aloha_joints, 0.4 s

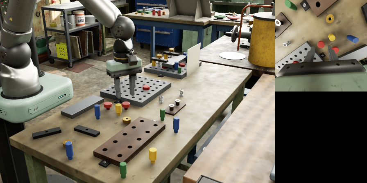R joints -1 22 12 111 -6 47 46, 495 90 64, 0 0 -100, -50 -87 -1, 41. Torso joints 462. Base. Camera 1055 -666 483, -51 76 -40, 83 55 -2
[-0.021, 0.378, 0.208, 1.943, -0.099, 0.826, 0.803, 0.37, 0.462, 0.000, 0.000, 0.000]

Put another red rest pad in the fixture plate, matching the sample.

[-0.027, 0.403, 0.202, 1.956, -0.108, 0.788, 0.809, 0.37, 0.462, 0.000, 0.000, 0.000]
